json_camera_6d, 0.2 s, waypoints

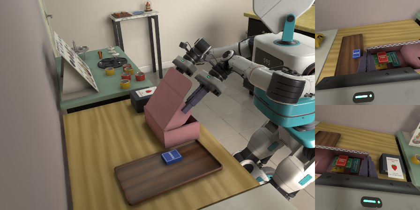R 24 -75 1196, -69 73 7, -37 -43 82, 2. L 104 17 1020, -69 72 6, -38 -43 82, 2. Base. Camera 673, -8 -87 -49
{"right": {"position": [0.024, -0.075, 1.196], "rotation": [-0.626, -0.541, -0.562, -0.372, -0.426, 0.825], "gripper": 0.002}, "left": {"position": [0.104, 0.017, 1.020], "rotation": [-0.619, -0.537, -0.573, -0.381, -0.433, 0.817], "gripper": 0.002}, "base": [0.000, 0.000, 0.000]}

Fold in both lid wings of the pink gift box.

{"right": {"position": [0.023, -0.071, 1.197], "rotation": [-0.634, -0.531, -0.561, -0.372, -0.427, 0.824], "gripper": 0.000}, "left": {"position": [0.103, 0.020, 1.022], "rotation": [-0.632, -0.525, -0.570, -0.381, -0.430, 0.818], "gripper": 0.024}, "base": [0.000, 0.000, 0.000]}
